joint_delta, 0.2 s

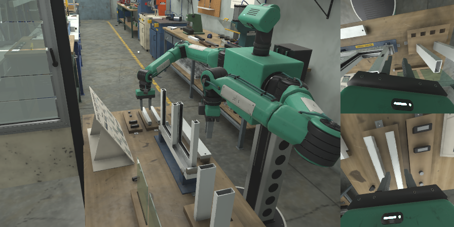R joints 89 74 -105 110 -96 75 -54, 499 -434 890, 0 0 -100, 100 1 0, 40. L joints 98 63 -81 133 103 -99 53, 408 255 1092, 1 -1 -100, 32 95 0, 30. Torso joints 644. Base. Camera 800 1012 1577, -27 -86 -44, -96 29 2

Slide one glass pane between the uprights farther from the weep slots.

R500499500499500500500500 L490516485451475503338500 B500500500
